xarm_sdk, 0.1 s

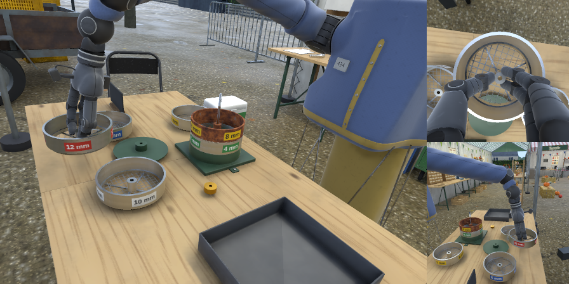R 1028 -100 106, 23 -2 -97, 15 -99 6, 9, tips 0 -16 175, 15 15 177, -15 16 177. Camera 1049 622 445, -45 -76 -46, -88 46 9
arm.set_servo_cartesian([1028.2, -100.1, 105.7, 176.5, -13.1, 9.7])
arm.set_gripper_position(49)
arm.move_thumb(0.0, -15.9, 174.9)
arm.move_index(15.2, 15.2, 176.9)
arm.move_middle(-15.2, 15.8, 177.1)

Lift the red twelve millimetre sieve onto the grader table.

arm.set_servo_cartesian([1044.2, -103.0, 61.7, 176.5, -13.7, 8.8])
arm.set_gripper_position(0)
arm.move_thumb(0.0, 8.6, 162.5)
arm.move_index(15.2, -3.3, 168.8)
arm.move_middle(-15.2, -3.7, 168.1)
